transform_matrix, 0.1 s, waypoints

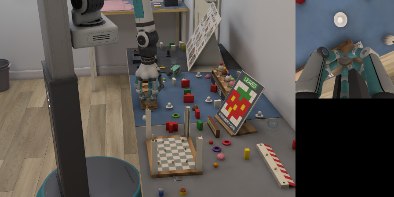R 232 -290 48, 0 0 -100, -99 17 0, 34, tips 0 -24 146, 24 -7 146, 15 21 146, -15 21 146, -24 -7 146. Base. Camera -279 -1761 756, 29 86 -42, 94 -34 -3
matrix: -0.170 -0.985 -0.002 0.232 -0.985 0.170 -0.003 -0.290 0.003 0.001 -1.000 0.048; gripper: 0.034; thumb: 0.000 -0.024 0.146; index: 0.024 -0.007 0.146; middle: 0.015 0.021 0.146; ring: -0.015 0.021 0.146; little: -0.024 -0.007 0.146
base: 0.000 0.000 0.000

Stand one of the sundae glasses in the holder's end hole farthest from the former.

matrix: -0.179 -0.984 0.002 0.231 -0.984 0.179 0.004 -0.290 -0.004 -0.002 -1.000 0.047; gripper: 0.032
